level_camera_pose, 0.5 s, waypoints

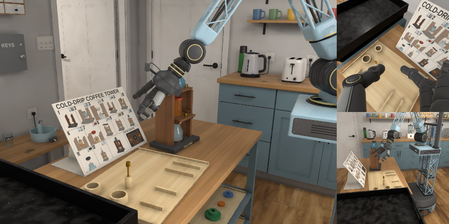R -88 300 1045, -62 78 -10, -18 -2 98, 41, tips 0 -33 175, 30 124 157, 0 31 178, -30 121 160. Camera 1358, 0 28 96, 100 -1 0
R478575511438578490482498598041t500500500i500500500m500500500r500500500

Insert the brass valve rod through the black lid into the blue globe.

R468604487432569475464498593041i500501500r500504496
